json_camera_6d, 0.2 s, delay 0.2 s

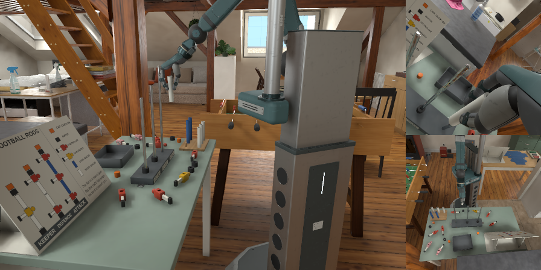R -133 -198 1238, 1 96 29, -99 -4 14, 11, tips 15 33 124, 21 59 125, 4 59 125. Base. Camera 504, 0 -96 -28
{"arm": {"position": [-0.133, -0.198, 1.238], "rotation": [-0.146, 0.289, -0.946, -0.989, -0.036, 0.142], "gripper": 0.011, "thumb": [0.015, 0.033, 0.124], "index": [0.021, 0.059, 0.125], "middle": [0.004, 0.059, 0.125]}, "base": [0.000, 0.000, 0.000]}

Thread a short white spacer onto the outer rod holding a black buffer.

{"arm": {"position": [-0.177, -0.229, 1.142], "rotation": [0.015, 0.289, -0.957, -1.000, 0.010, -0.013], "gripper": 0.000, "thumb": [0.017, 0.051, 0.118], "index": [0.020, 0.045, 0.120], "middle": [0.004, 0.054, 0.123]}, "base": [0.000, 0.000, 0.000]}
